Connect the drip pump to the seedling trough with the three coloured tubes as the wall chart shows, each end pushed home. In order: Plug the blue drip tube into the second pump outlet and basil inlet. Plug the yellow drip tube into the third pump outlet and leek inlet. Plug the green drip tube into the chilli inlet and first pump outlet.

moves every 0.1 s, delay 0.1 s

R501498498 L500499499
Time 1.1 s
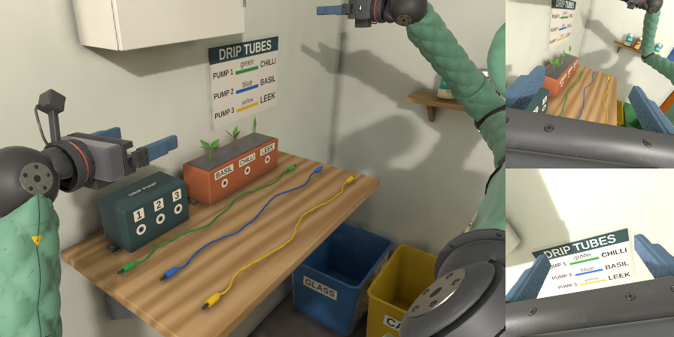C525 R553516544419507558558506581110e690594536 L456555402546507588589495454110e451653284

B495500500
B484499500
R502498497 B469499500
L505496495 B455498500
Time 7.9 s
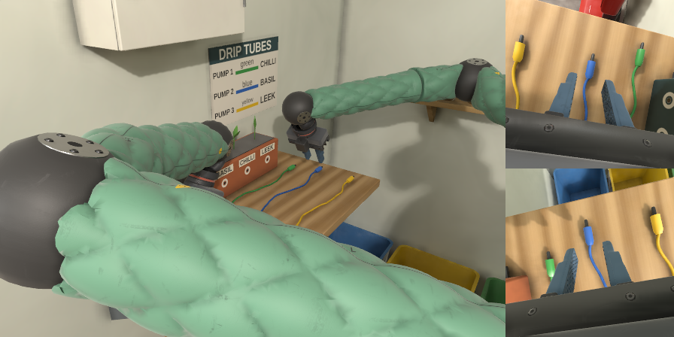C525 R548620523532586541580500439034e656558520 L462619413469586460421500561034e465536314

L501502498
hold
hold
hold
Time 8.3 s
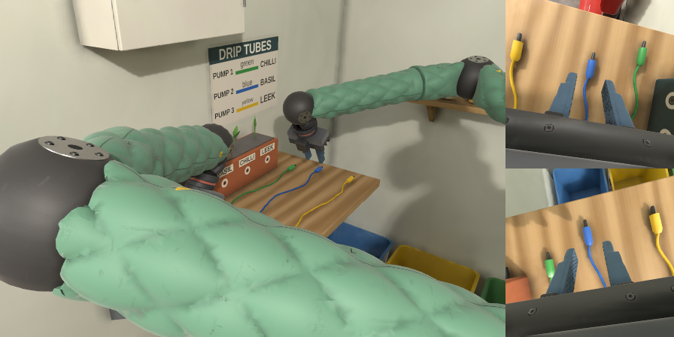C525 R549620523531586541579500439034e656557519 L463620413469586460421500562034e465537314

hold
R501497498 L501498497
R501496497 L501497497
hold
L500498498
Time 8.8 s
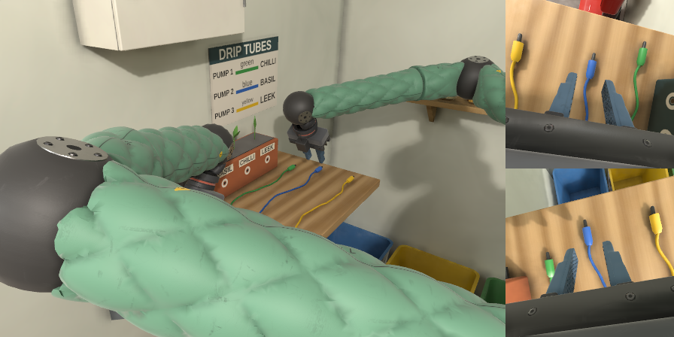C525 R549620523531586541579500439034e656557519 L463620413469586460421500562034e464537313

hold
hold
R502506503e494498499 L498507497
R504513507e494494498 L495515495500500499500
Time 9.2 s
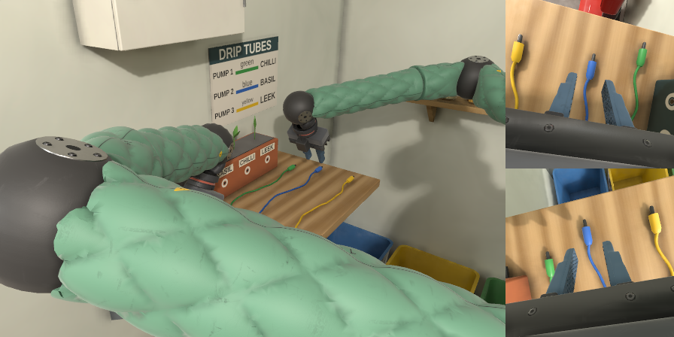C525 R549620523531586541579500439034e656557519 L463620413469586460421500562034e464537313

R505518510499501500500e495498499 L493520492
R506519510e497507501 L492520491
R507517509 L493517492
R506513506 L496513493
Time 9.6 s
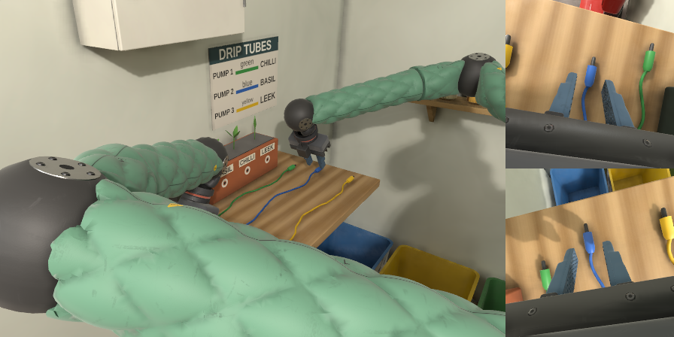C525 R551627527532586540579499438034e657555519 L460627410470586460421501562034e463541312

R504508503 L498508495
R502504501 L498504496
R501500500
hold
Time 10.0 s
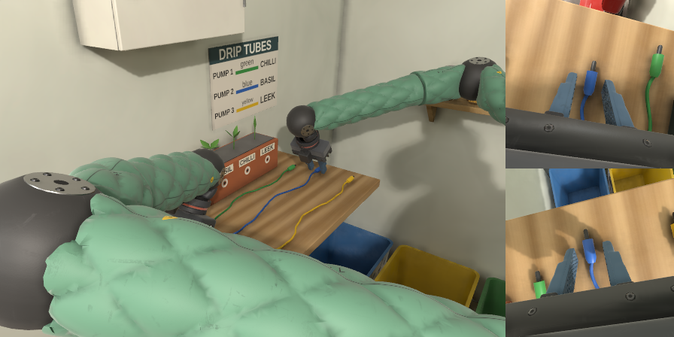C525 R552632529532586540579499438034e659558520 L458632409470586460421501562034e462543311

R500498499500500500466 L501498499501500500466
hold
L500499499500500500500
L500499499
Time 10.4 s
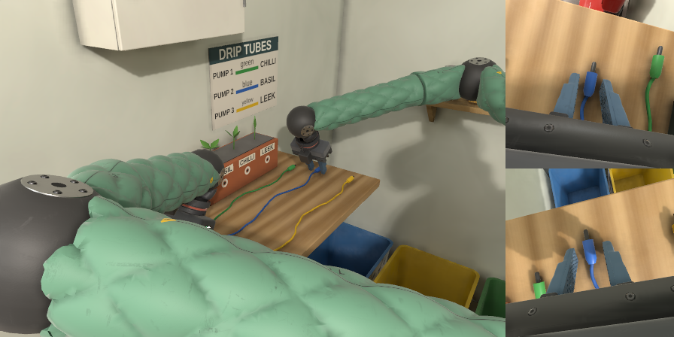C525 R552632529532586539579499438033e659558520 L458632408470587461421500562017e462543310

hold
hold
R501497499 L500498499
R500493499501498500500 L500494499500502500500
R499489498501496500500 L500490499500504500500
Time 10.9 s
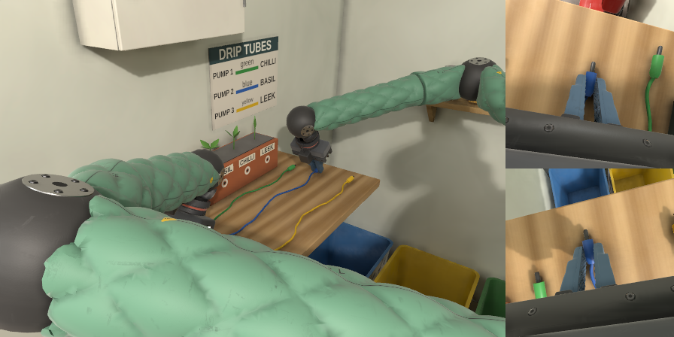C525 R552632529532586540579499438012e659557520 L458632409469587460421501562013e462543310

R497486497500491500500 L500487500500509500500
R495485496500486500500 L499486501500514500500
R492485493500482500500 L499485503500517500500
R489486491500481500500 L499486504501518500500
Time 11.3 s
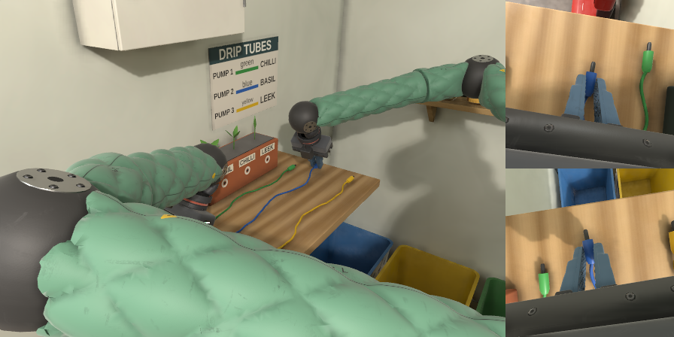C525 R551627529527586543586500448012e661556520 L458628409465587464429501571013e463541308

R486487489500481501500e494494499 L499488505501519500500e502495499
R484488487500482501500 L499489506500519500500
R481489483500481500500 L500489506500519500500
R480491482500481500500 L499490507501518500500
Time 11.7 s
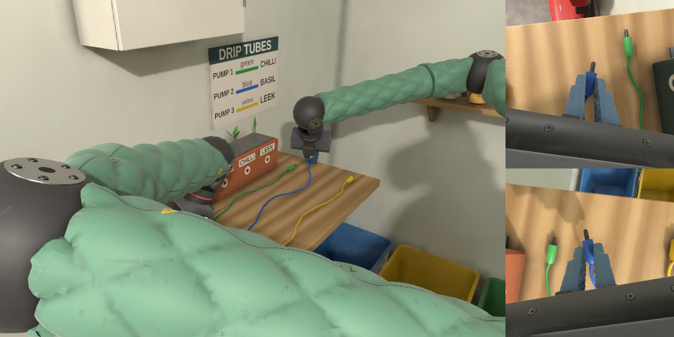C525 R545622525513586549597500474012e661553519 L458623412457587475452501588013e463537305

R477491480500481500500 L500491508501518500500
R475491476500481500500 L501492509500519500500
R474493474500482500500e479496497 L501493510500518501500
R472493473500482501500e479497497 L501494510500518500500
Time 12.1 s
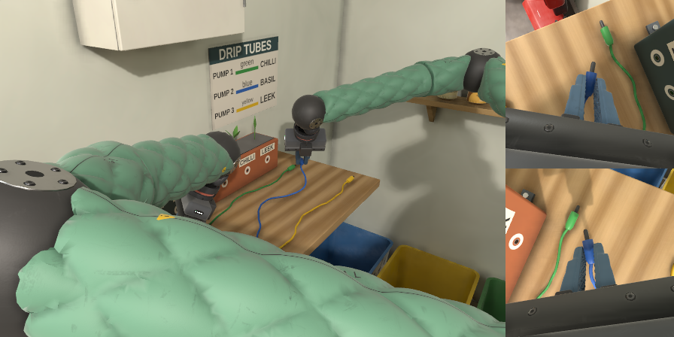C525 R536619516500586551600499501012e658551519 L457619415452587488477501597013e463537302

R470494472500481501500e475498496 L501495511501519500500
R468496470500481500500 L502496511501519500500
R468496469500481500500 L501497512500518500500e499503501
R468497469500481501500 L501498513500518500500e499503502
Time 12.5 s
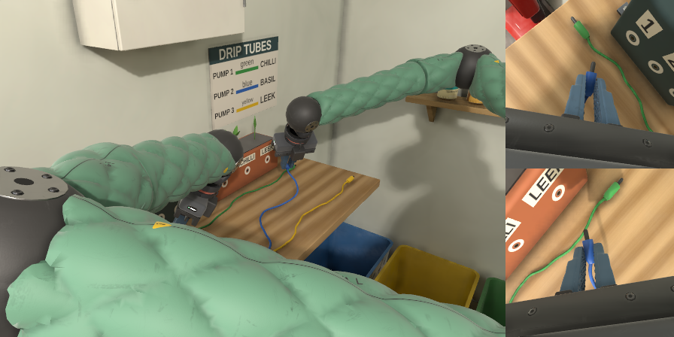C525 R523618505486586549596499528012e650549517 L458618420450587502504500600013e463537299

R468498470500482501500 L502498513501519500500
R468499470499482500500 L502498513501519500500
R468500472499481500500e474505495 L501499513500518500500
R469501475500481501500e476505495 L500500513500518500500
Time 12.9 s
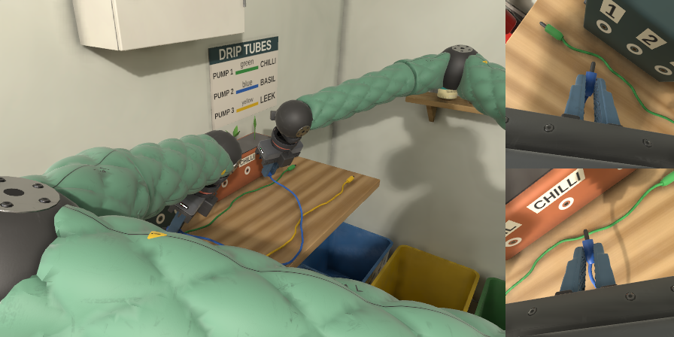C525 R508617491472586542583500556012e638549514 L458618427453587517534500594013e463538297

R471501477500481501500e476507495 L499501513501518500500
R474502480500483500500e479508496 L498502512501517500500
R476503485500487500500 L497503512500514500500
R479504490500491501500 L496504512500510500500
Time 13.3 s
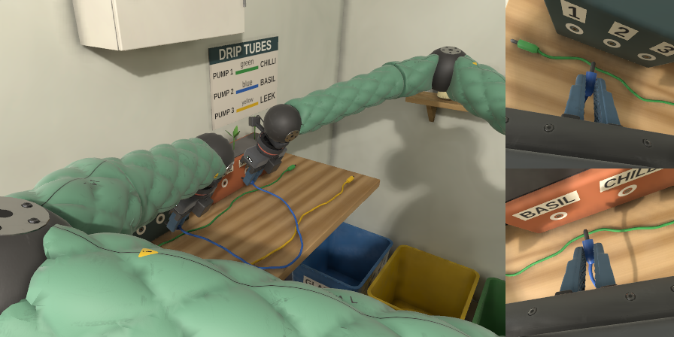C525 R497618483463586535568499573012e632550513 L457619432458587527554500584013e462540295

R484504496 L495504510500505500500
R490503500 L495503507
R496500501 L497501504
hold
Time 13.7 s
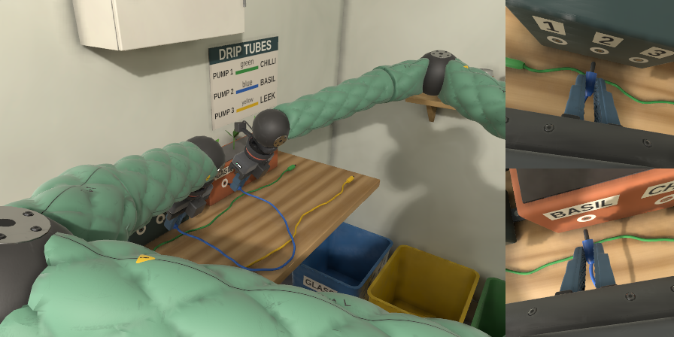C525 R489621480460586531562500579012e626552512 L454621436461587530561500579013e461542297

R502498500
hold
R501499500
hold
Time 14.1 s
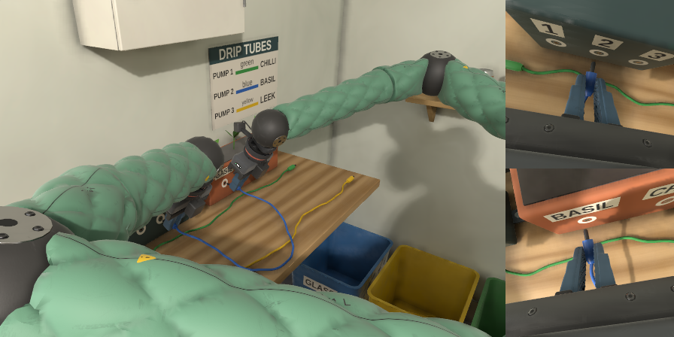C525 R489621481460586532562500579012e626552512 L454621436460587530561500579013e461543297

R501499501 L502498500
R502499501 L502498501
L502498501
hold
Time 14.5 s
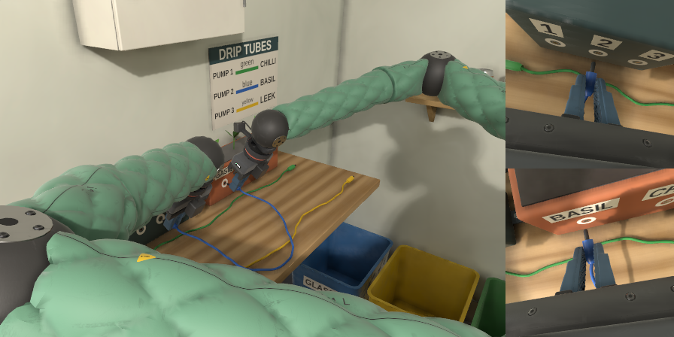C525 R489621481460586532562500579012e626552512 L454621437460587530561500579013e461543298

hold
R499500503499499499500 L499499503501501501500
R497501506498499498500 L496500506
R496500507 L495500507e500502513
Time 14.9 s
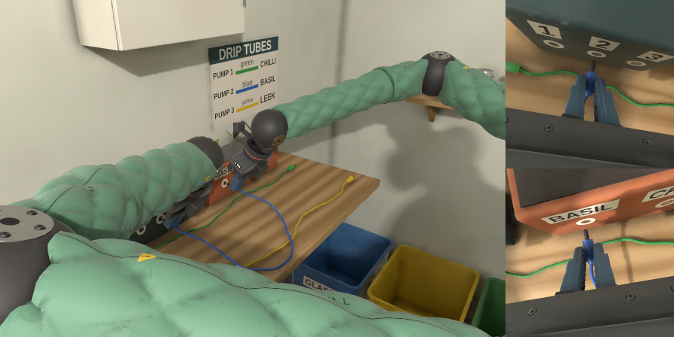C525 R488621482461587530561500579012e626552512 L454621438460586531562500579013e461543298

R496499505 L495500505
R496498504 L496498504
R495498504 L496498504500501500500
R494498505 L495498505
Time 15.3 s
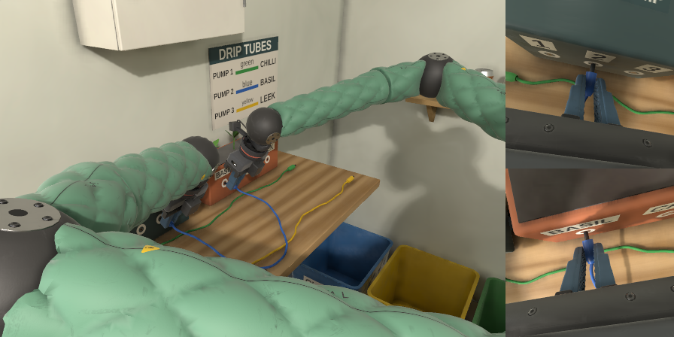C525 R486622484462588529561500579012e625553512 L452622440460586531562500578013e461542300

R493499506 L494498506
R494499506 L494498506
R493499506 L493498506
hold
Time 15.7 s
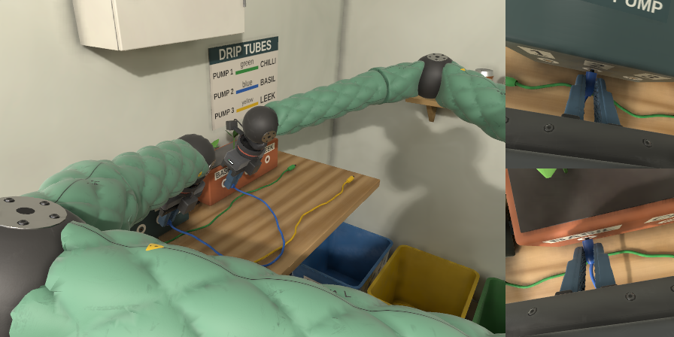C525 R484622485462588529561500579012e623554511 L450622441461587530562500578013e461543301

hold
R499499501 L500498501
R502499499e497500499 L502498499
L503498498
